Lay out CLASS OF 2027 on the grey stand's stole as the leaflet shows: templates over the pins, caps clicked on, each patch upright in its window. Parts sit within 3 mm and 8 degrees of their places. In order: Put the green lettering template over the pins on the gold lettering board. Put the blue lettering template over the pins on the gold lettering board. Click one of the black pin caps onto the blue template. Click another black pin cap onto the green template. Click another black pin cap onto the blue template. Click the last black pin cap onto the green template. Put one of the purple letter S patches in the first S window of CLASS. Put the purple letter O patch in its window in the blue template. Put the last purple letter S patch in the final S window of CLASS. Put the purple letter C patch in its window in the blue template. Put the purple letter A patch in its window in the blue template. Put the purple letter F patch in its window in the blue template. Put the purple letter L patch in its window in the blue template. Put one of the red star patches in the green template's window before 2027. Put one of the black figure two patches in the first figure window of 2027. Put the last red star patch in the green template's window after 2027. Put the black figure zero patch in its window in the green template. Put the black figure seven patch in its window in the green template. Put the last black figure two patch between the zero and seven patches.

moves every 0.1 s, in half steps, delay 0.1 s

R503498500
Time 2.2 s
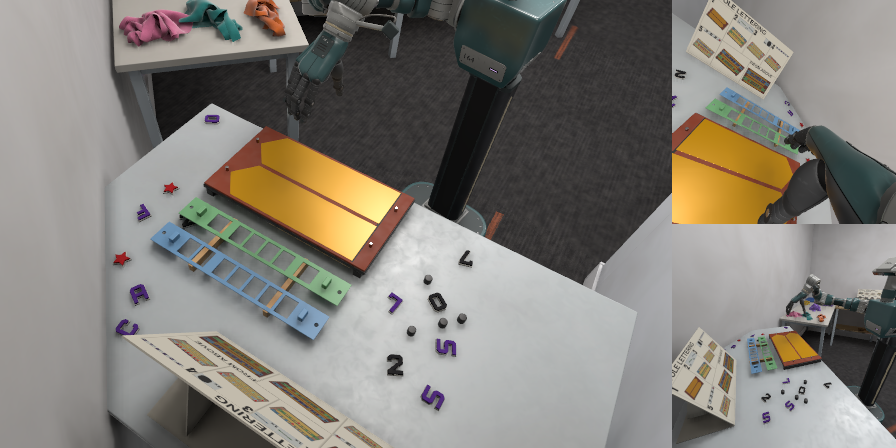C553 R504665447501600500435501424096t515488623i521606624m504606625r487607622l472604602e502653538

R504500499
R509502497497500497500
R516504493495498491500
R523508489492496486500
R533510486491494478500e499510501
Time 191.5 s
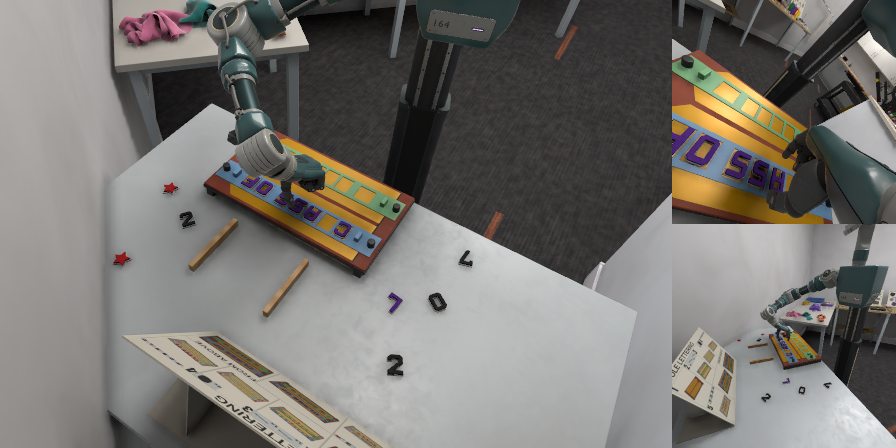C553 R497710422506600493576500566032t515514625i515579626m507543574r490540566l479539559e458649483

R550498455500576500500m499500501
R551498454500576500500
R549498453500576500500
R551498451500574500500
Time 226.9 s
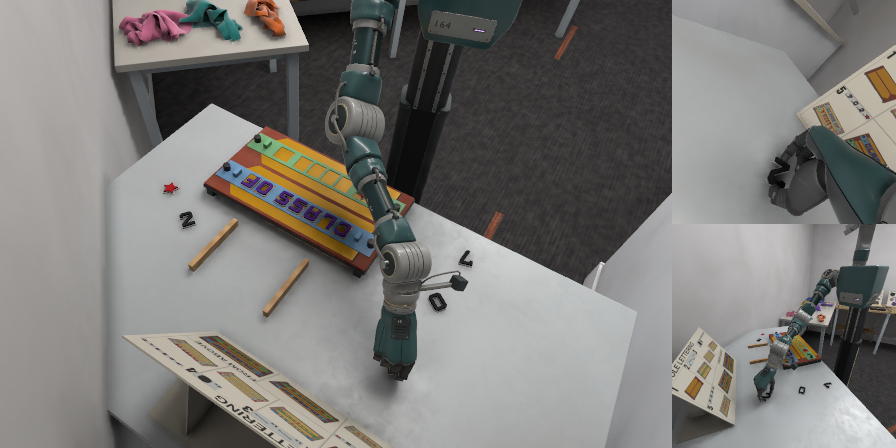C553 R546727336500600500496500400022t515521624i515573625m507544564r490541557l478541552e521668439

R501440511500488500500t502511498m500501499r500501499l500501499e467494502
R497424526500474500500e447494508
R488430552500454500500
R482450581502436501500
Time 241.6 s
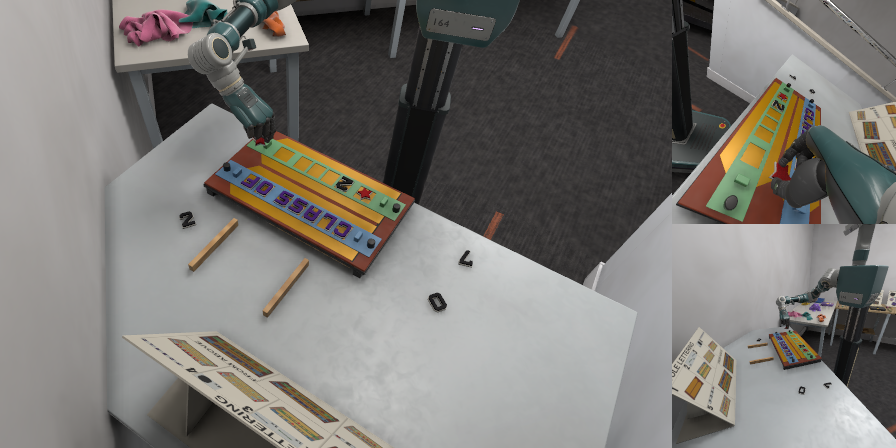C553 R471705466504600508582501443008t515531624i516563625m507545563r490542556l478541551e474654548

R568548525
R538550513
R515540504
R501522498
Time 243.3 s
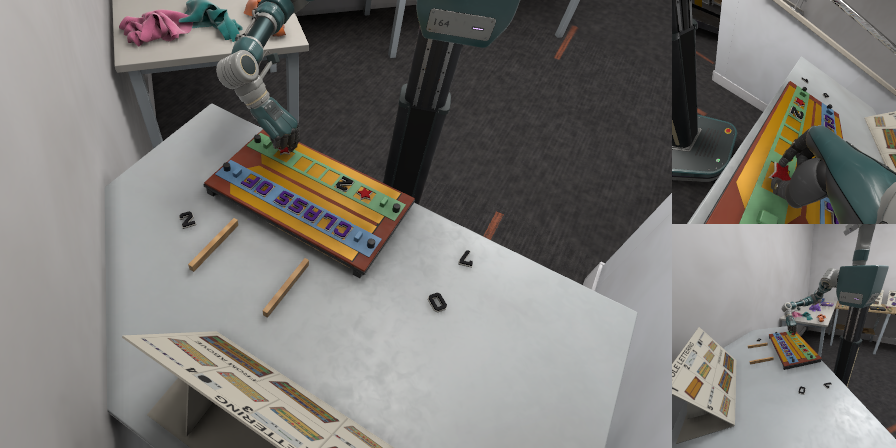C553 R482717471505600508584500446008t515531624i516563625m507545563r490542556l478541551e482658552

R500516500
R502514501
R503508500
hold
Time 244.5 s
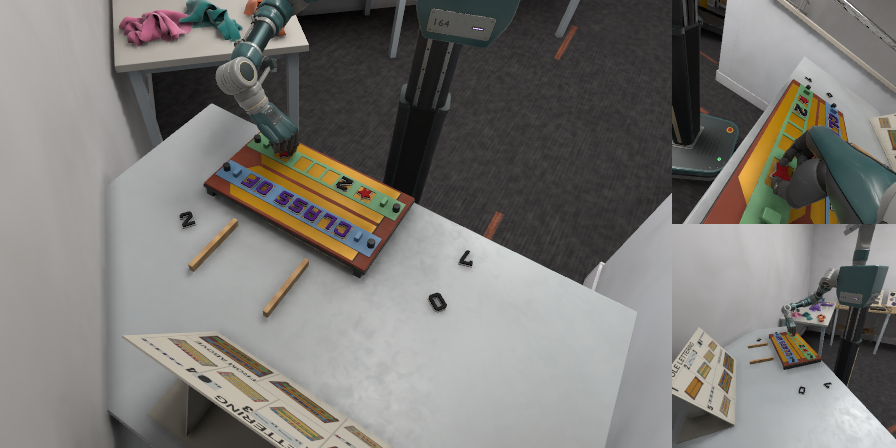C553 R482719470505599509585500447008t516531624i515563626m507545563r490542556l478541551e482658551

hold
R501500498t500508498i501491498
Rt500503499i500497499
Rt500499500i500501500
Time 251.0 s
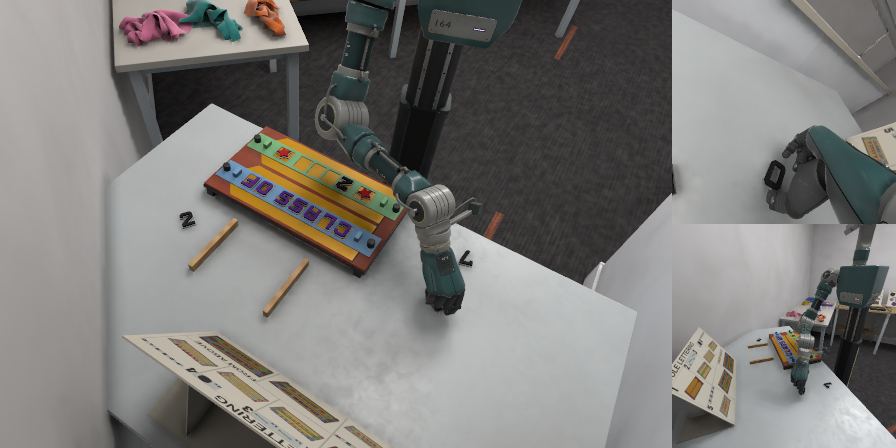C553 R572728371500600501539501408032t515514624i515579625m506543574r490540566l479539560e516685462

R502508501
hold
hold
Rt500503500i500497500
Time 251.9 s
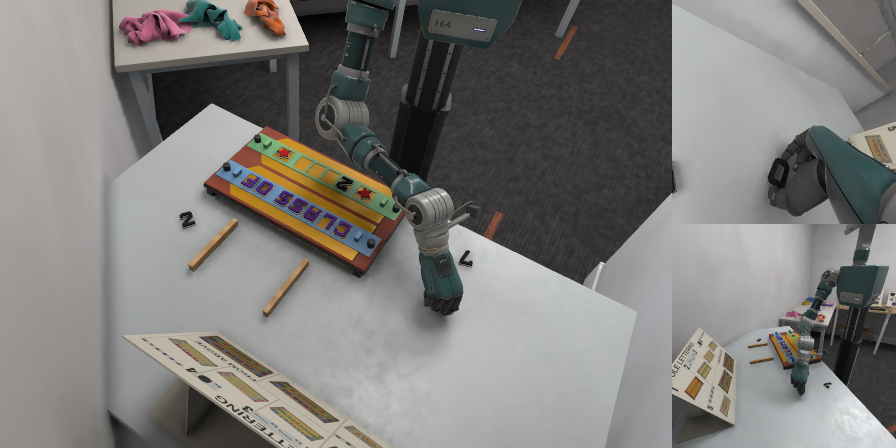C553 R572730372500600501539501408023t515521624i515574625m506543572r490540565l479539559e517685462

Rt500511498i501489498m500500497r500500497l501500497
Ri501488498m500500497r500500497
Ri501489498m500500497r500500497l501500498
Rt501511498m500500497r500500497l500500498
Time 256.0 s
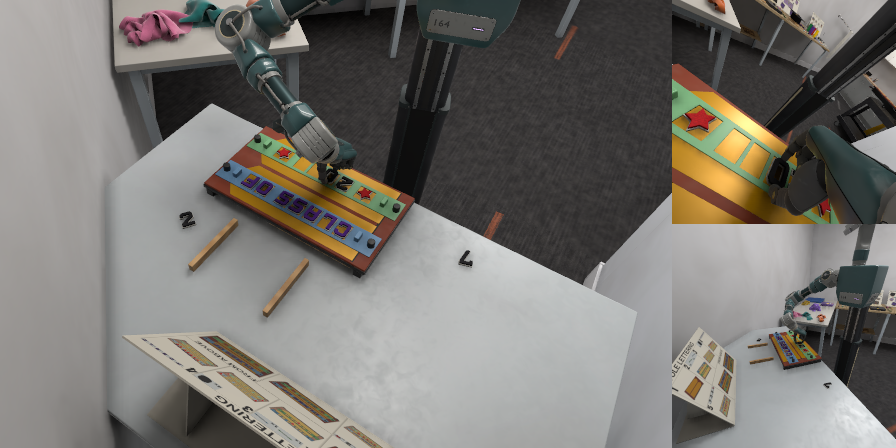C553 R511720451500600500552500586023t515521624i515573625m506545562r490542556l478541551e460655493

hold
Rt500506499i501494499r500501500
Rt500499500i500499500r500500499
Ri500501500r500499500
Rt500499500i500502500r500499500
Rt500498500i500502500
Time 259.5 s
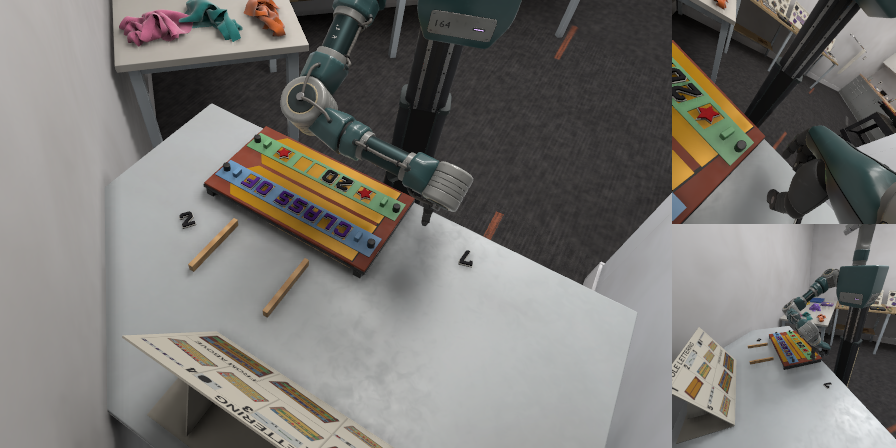C553 R571710414500600501531499595031t515515624i515579625m506544574r490540566l479539560e506657435

R590504447498490499500e605474454
R582522454498490499500e606476466
R568546465498492499500e594472474
R543556476e571480486
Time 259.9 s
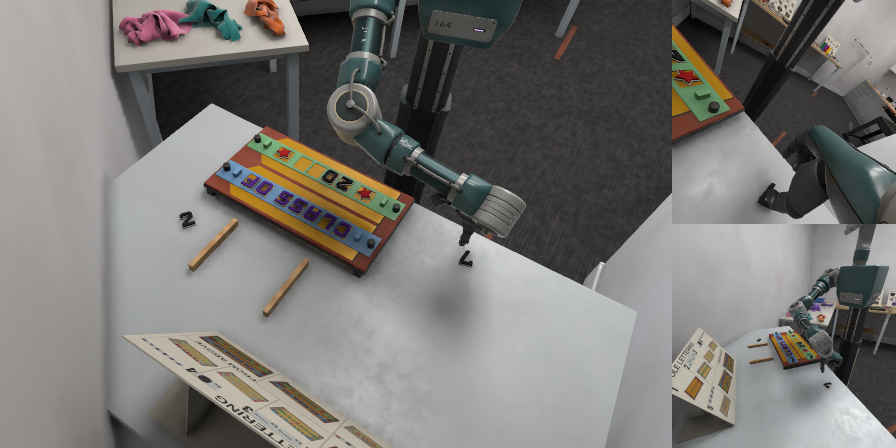C553 R589713403500600501523499597031t515515624i515579625m506544574r490540566l479539560e528652427

R517548488e541498497
R503532500497500500500
R497514503
hold
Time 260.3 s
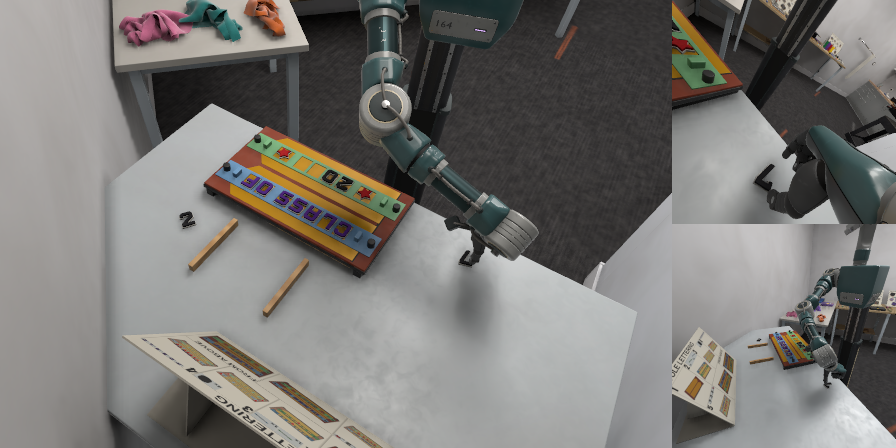C553 R593722401499600501522500597031t515515624i515579625m506544574r490540566l479539560e534651426

hold
hold
R500510503
R502522504
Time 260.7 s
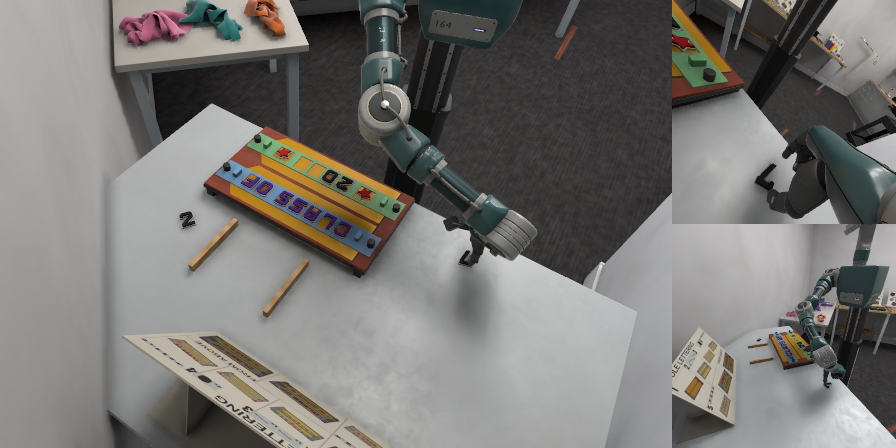C553 R593723401500600500522500597031t515515624i515579625m506544574r490540566l479539560e534652427

R502528504
R500526503500498500500
R500522503
R500516503
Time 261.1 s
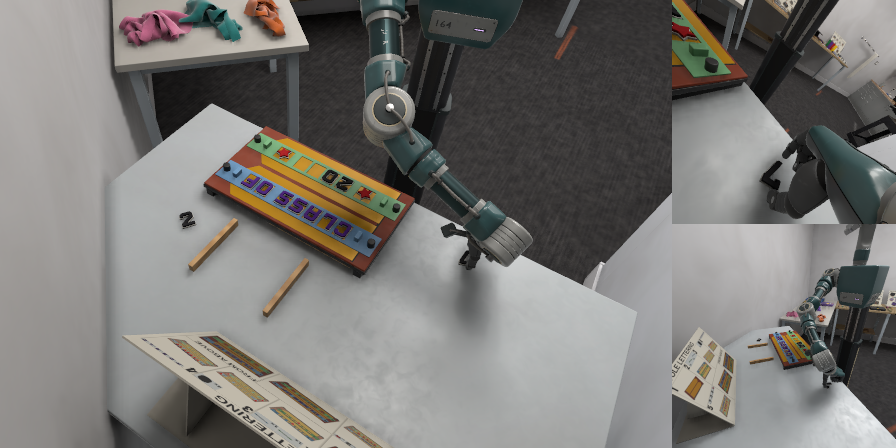C553 R593729401500600500522500598031t515515624i515579625m506544574r490540566l479539560e537654428

hold
hold
Rt500503500i500497500
Rt500508500i500492500
Rt500502500i500498500
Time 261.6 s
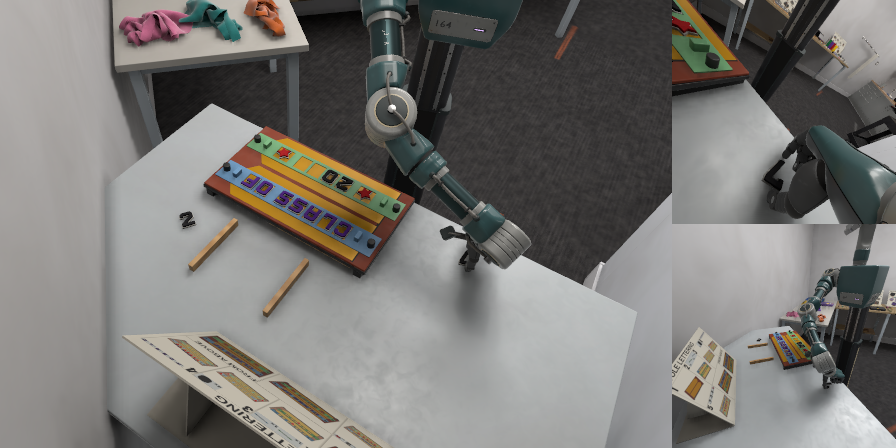C553 R593730401500600500521500598029t515516624i515577625m506544574r490540566l479539560e537654428

Rt501506499i501495499m500500499r500501499l500500499
Rt501510499i501491499m500500497r500500497l501500497
Rt501511498i501489498
Rt501511498m500500497r500500497l501501497
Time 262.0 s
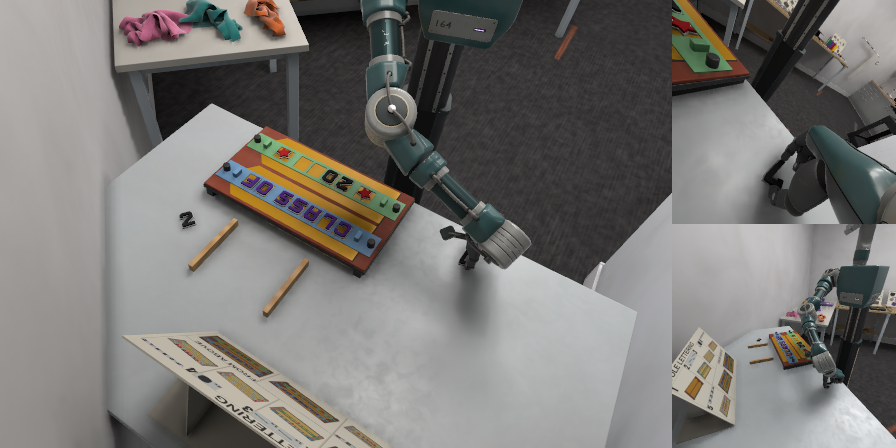C553 R593730401500600500522500598023t515521624i515573625m506544572r490540564l479539558e537654428

Ri501489498m500500497r500500497l501501497
Rm500500497r500500497
Rm500500497r500500497l500500498
hold
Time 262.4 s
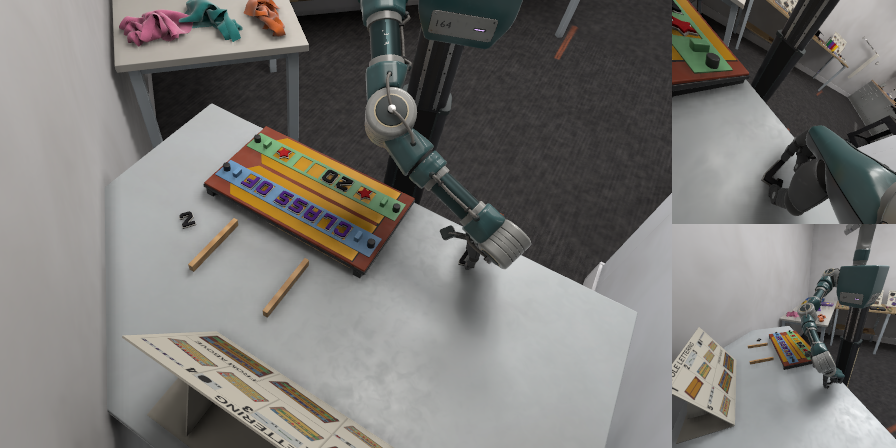C553 R593730401500600500522500598022t515521624i515573625m506544569r490540561l479540555e537654428

Rm500500497r500501497l500500498
R502490501
R502480501m500500497l500501498
R500468503
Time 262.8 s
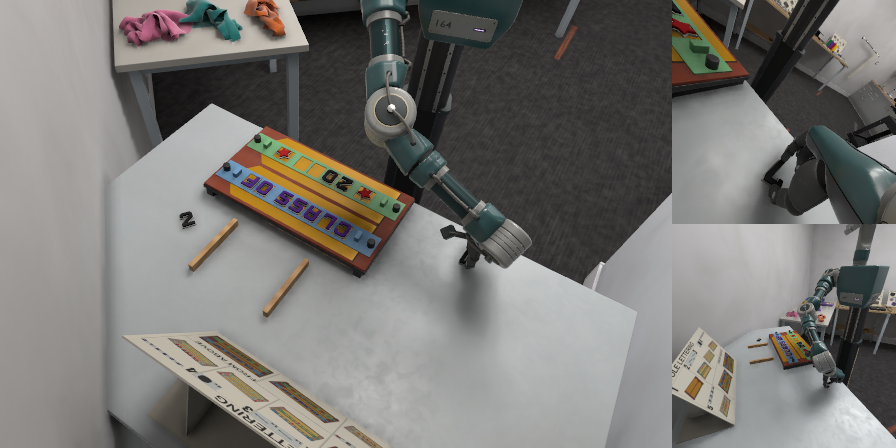C553 R593728401500600500522500598022t515521624i515573625m506544565r490541557l479540552e537654428

R499458504t500511498m500501498r499501499l500501499
R498434506501502498500e466476488
R490414510500504497500e449468484
R464416525498506499500r500502499l500501500
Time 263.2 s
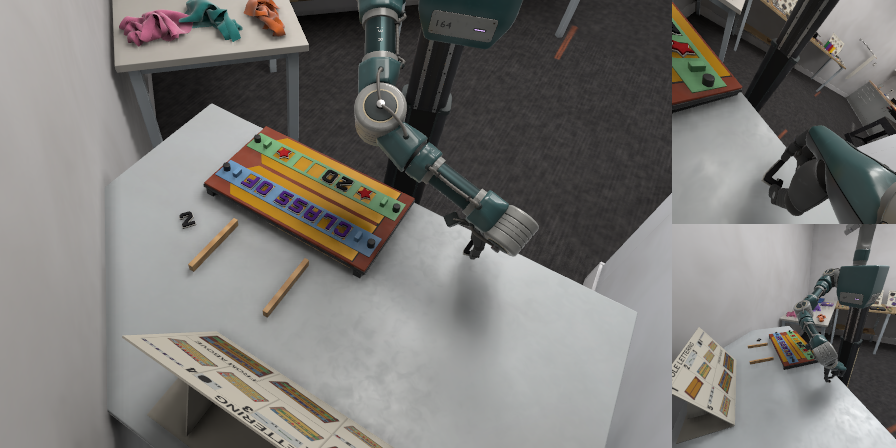C553 R592714402501600500523500597023t515521624i515573625m506545563r490542556l478541551e528649425

R437432542500508497500
R417460553500510497500
R408484559501510498500
R405498562501508498500e387502546
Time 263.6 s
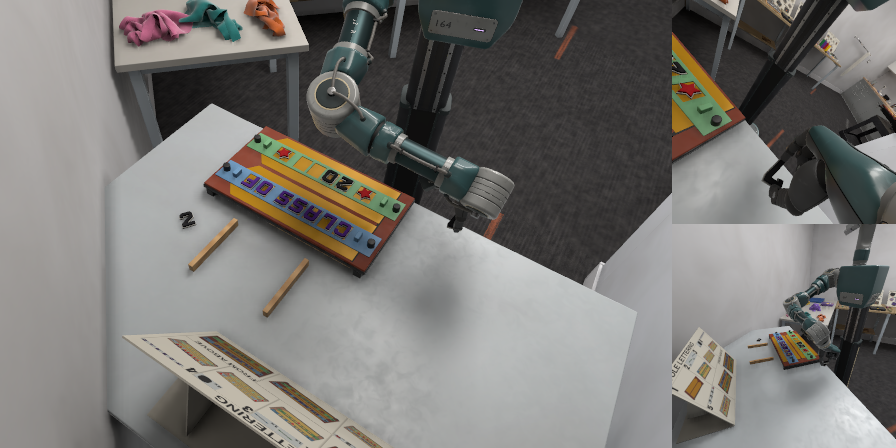C553 R576704412502600498529501596023t515521624i515573625m506545563r490543556l478542551e504649430

R406500560503508497500
R406502560503508497500
R406502560501510498500
R406500560498510499500
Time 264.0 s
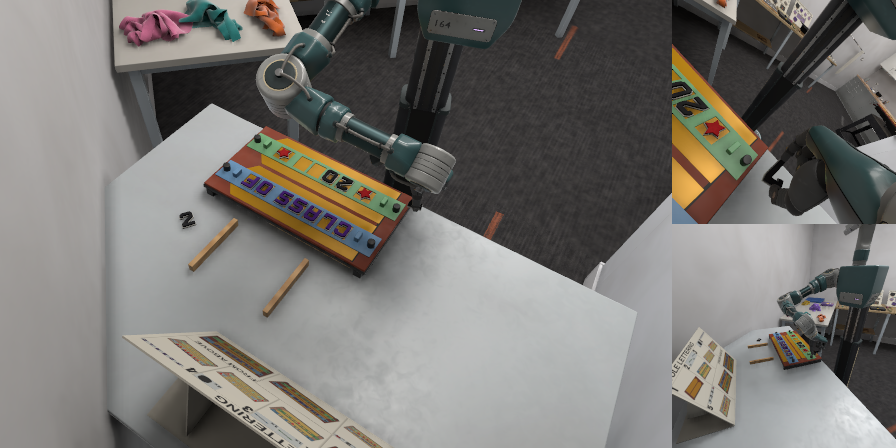C553 R555704424505600498535500594023t515521624i515573625m506545563r490543556l478542551e481648444

R406500560500508497500
R406502560501508498500e416472586
R406502560501508498500
R408500559500508497500
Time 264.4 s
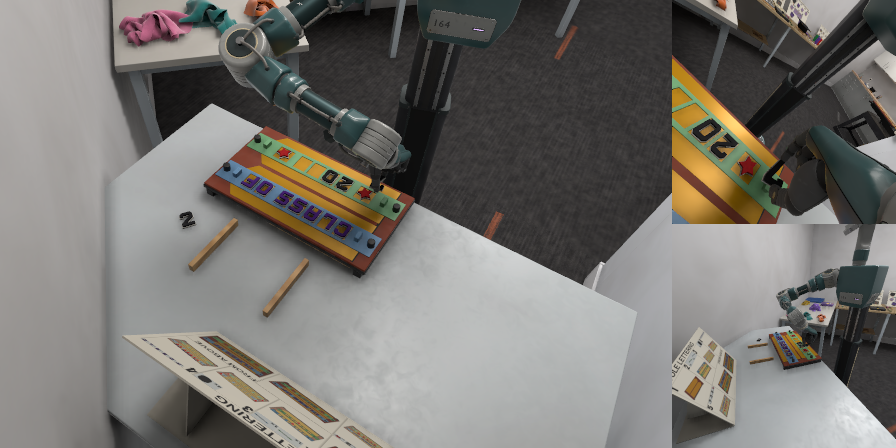C553 R535705437506600497541500591023t515521624i515573625m506545563r490543556l478542551e463643463

R408500561500508497500
R408500561498508499500
R408500559498508499500
R408502559501510498500
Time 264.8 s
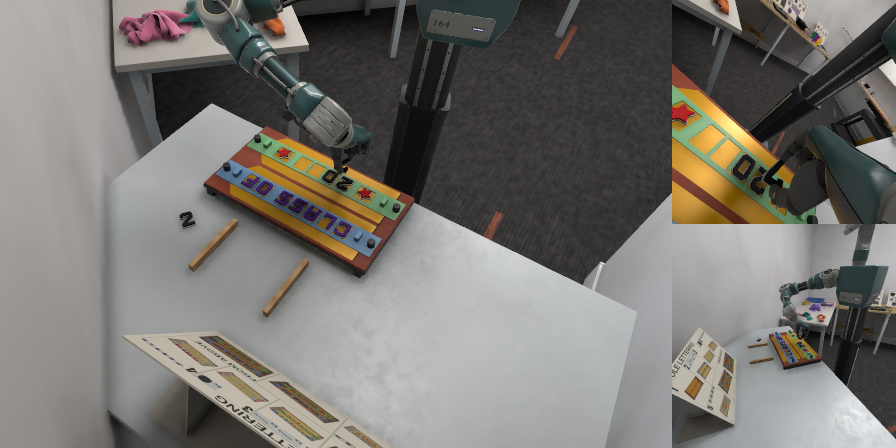C553 R514705450508600495547500588023t515521624i515573625m506545563r490543556l478542551e452634486

R410508558501508498500
R421526552498506499500
R436544540
R462550523500502500500
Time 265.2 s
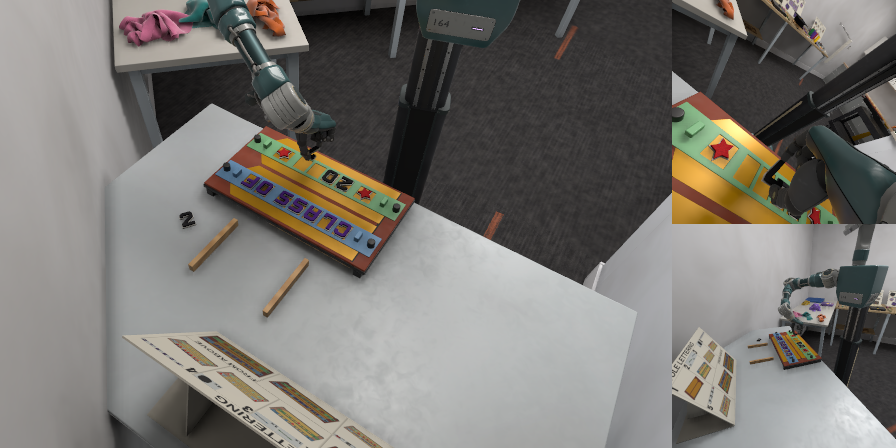C553 R498709460509599494551500586023t515521624i515573625m506545563r490543556l478542551e448626500

R488542508
R503524500
R504506501
hold
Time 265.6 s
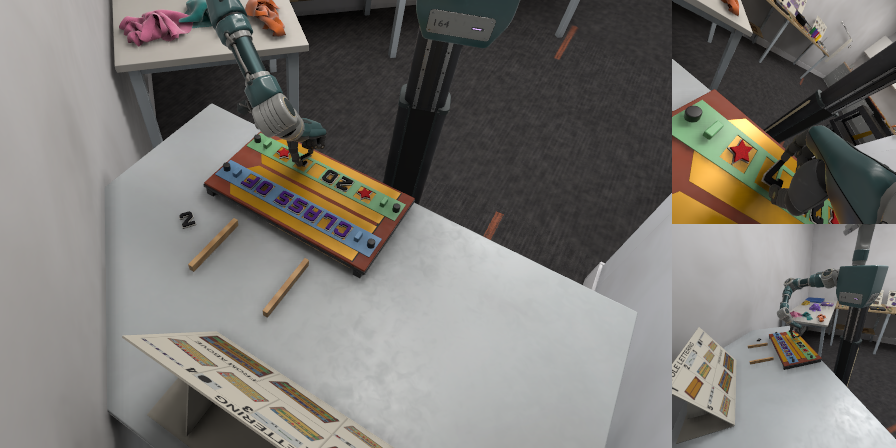C553 R495716461510599495551500586023t515521624i515573625m506545563r490543556l478542551e448627501

hold
R499506502500502503500
R496514499
R497516500
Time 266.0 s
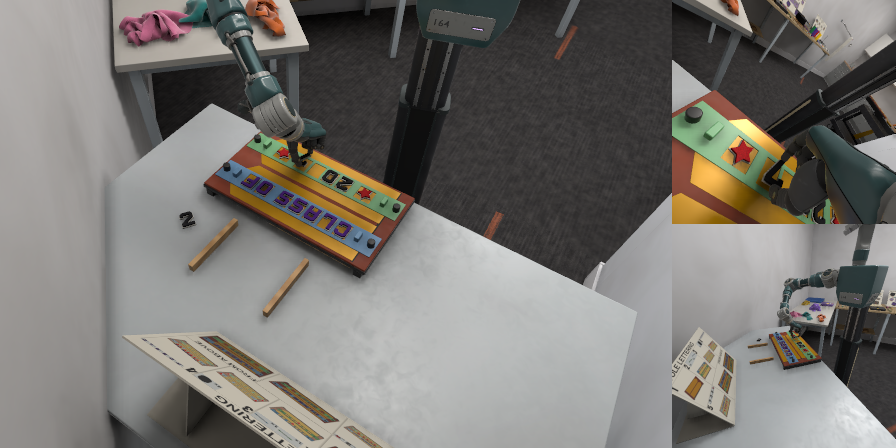C553 R495717462508599495552500585023t515521624i515573625m506545563r490543556l478542551e448627501

R502514501
R503508503
hold
hold
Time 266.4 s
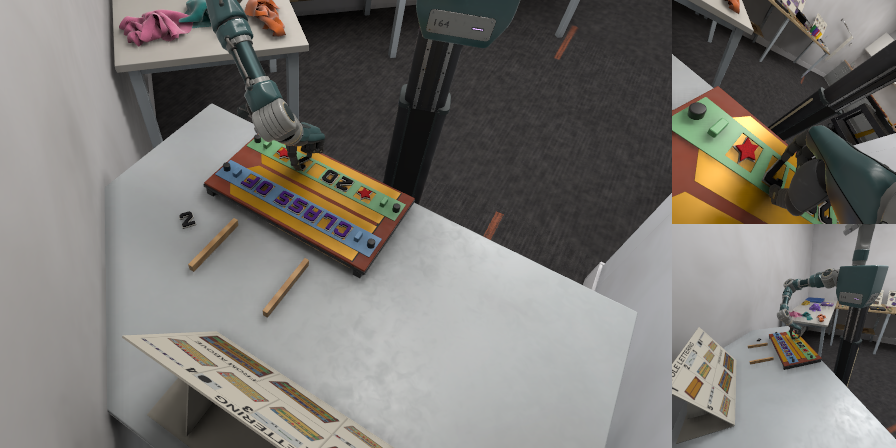C553 R494719462508600495552500585023t514521624i515573625m506545563r490543556l478542551e449628500

R503498500
R503498500500502500500
hold
R503500500
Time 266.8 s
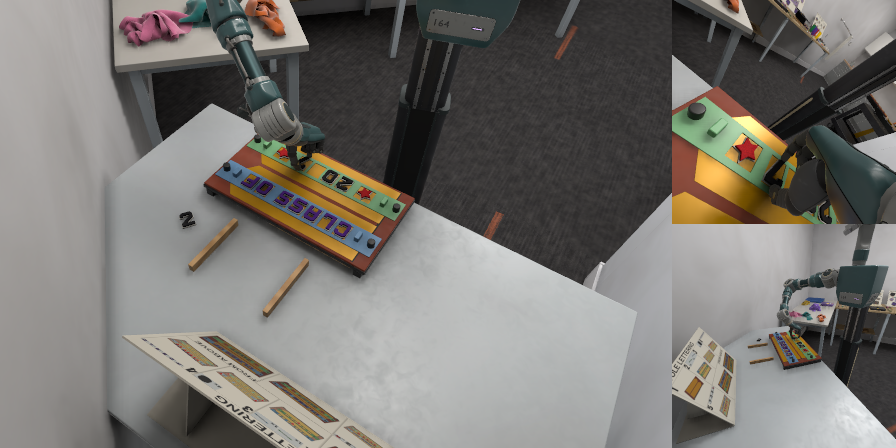C553 R494719461508599495553500585023t514521624i515573625m506545563r490543556l478542551e449628500

Rt502511498
hold
R502500501
hold
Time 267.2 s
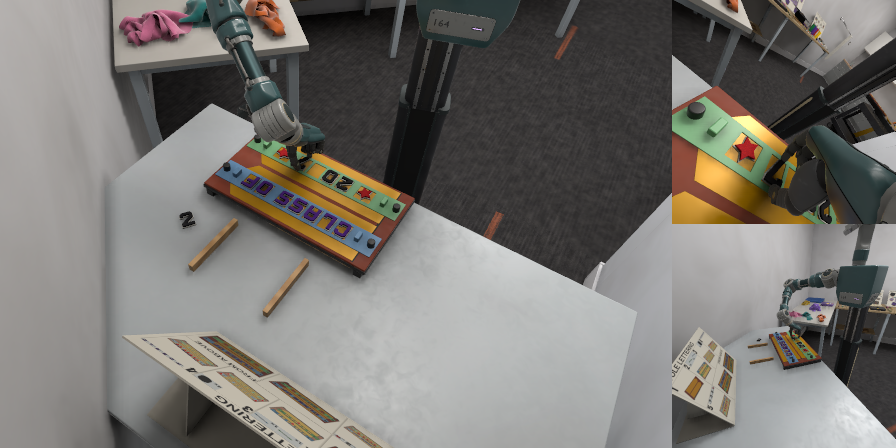C553 R494719461508599495553500585023t515521624i515573625m506545563r490543556l478542551e449628500

Rt501508499i501492499
Rt500503500i500497500
Rt500499500i500501500
Rt500499500i500501500
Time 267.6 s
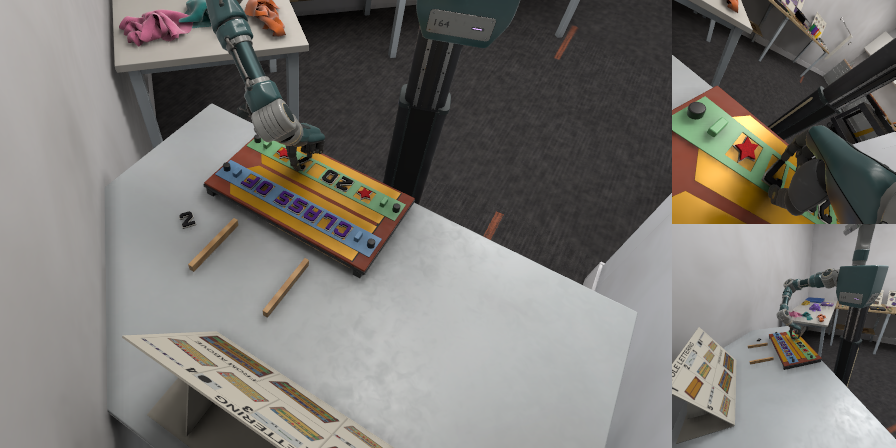C553 R494720461508599495553500585024t515520624i515574625m506545563r490543556l478542551e449628500

Rt500498500i500501500
Rt500498500i500502500
Rt500496500i500504500
Ri500503500m500500501r500499501l500500501
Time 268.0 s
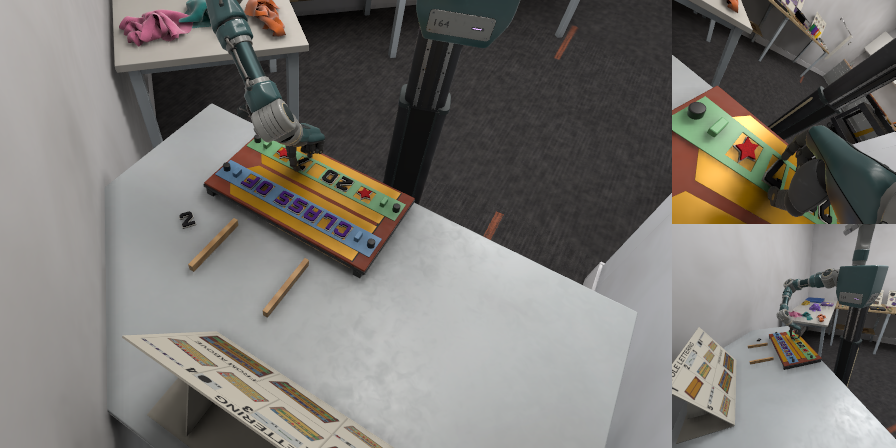C553 R494720461508599495553500585028t515517624i515577625m506545563r490543556l478542551e449628500

Rt500497500m500499505r500498504l501498503
Ri500501500m500500506r500499503l501497504
Rm500500506r500499506l500499504
Rm500500506l500500503
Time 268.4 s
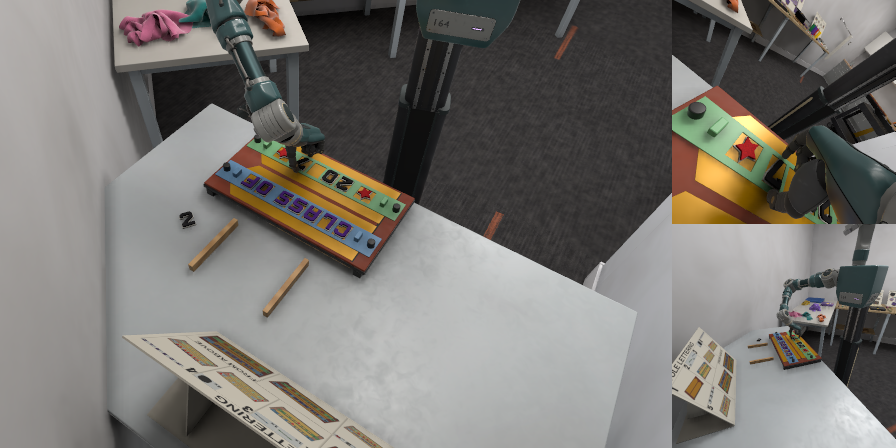C553 R494720461508599495553500585032t515515624i515579625m506544569r490541560l478540555e449628500

Rm500499505l500500503
Rr500500502
Rr500500502l501500502
Rm500500501r500500502
R503498503505500509500
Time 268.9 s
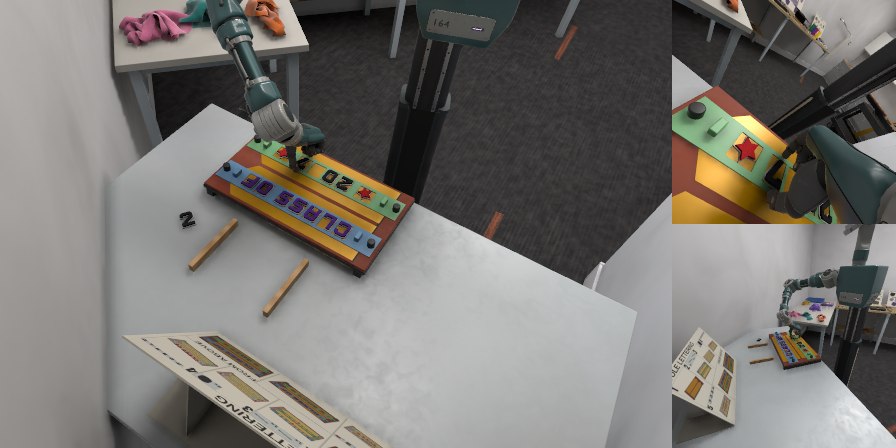C553 R494720461508599495553500585031t515515624i515579625m506543574r490541565l478540559e449628500

R505496504510500519500r500499501l500499501
R506498502509500515500e502504478
hold
R502500501
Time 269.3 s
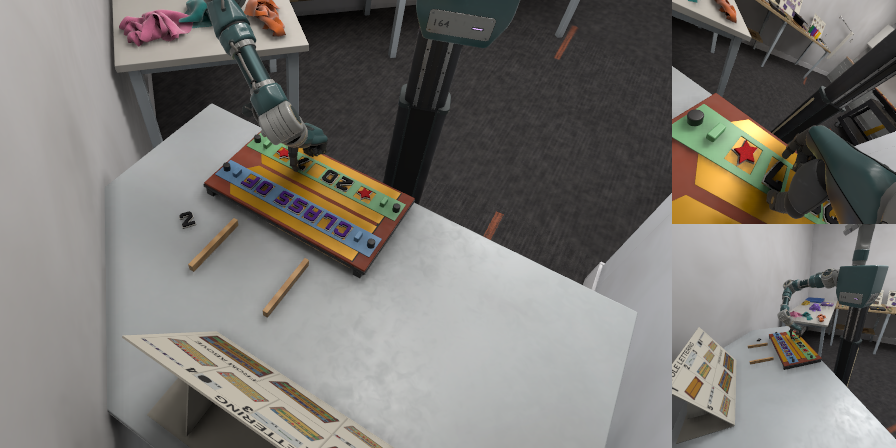C553 R494719462500600500553500585032t515515624i515579625m506544574r490540566l478539560e449630497

hold
Rt500505500i500495500
hold
Rt500505500i500495500
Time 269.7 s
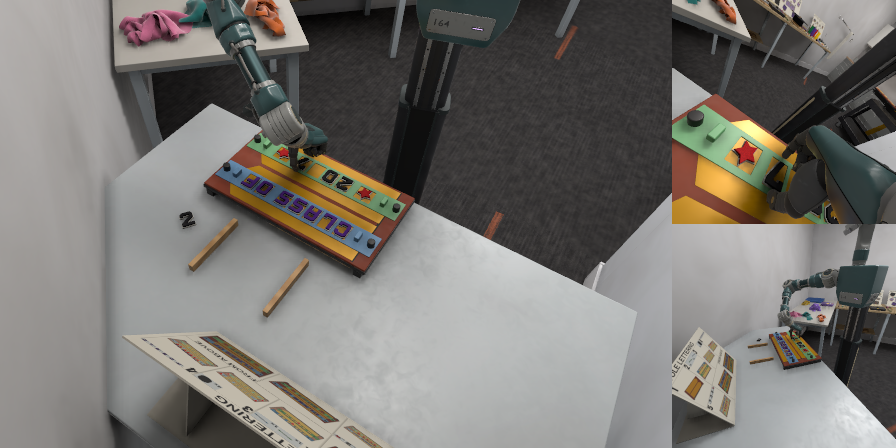C553 R494719462500600500553500585028t515517624i515576625m506544574r490540566l478539560e449629497

Rt500504500i500496500
hold
Rt501507499i501493499m500500498r500501498l501501498
Rt501511498i501489498m500500497r500500497
Rt501506499i501494499m500500497r500500497l501500497
